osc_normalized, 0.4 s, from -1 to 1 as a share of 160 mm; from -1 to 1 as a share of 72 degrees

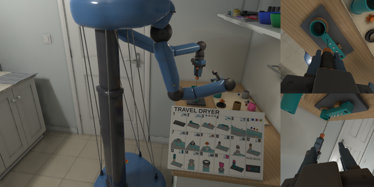R 511 -297 1021, 47 81 -34, -81 26 -52, 56. L 623 -131 1020, 0 0 -100, -19 -98 0, 32. Base. Camera -721 -939 1547, 61 67 -42, 74 -67 0

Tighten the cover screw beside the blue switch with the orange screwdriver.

[0.000, 0.000, 0.000, 0.000, 0.000, 0.000, -0.20, -0.006, -0.007, -0.001, 0.004, -0.003, -0.701, 0.99, 0.000, 0.000, 0.000]
